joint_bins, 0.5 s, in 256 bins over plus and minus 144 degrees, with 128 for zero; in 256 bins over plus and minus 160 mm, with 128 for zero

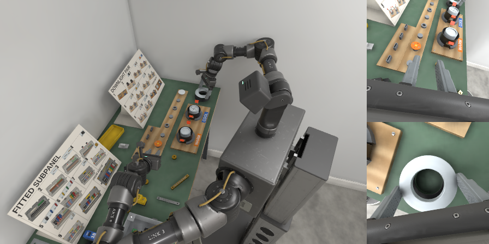R joints 102 66 -113 94 -60 11 69, 530 -460 36, 19 25 -95, 78 -63 -1, 102. L joints 82 63 -84 136 -35 -5 -90, 450 145 160, 30 -78 -54, -93 -36 0, 30. Torso joints 710. Base. Camera 5 557 1024, 37 -55 -75, -84 -54 -2

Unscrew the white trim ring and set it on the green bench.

126 128 128 127 130 127 127 213 128 128 128 128 128 128 128 69 128 128 128 128
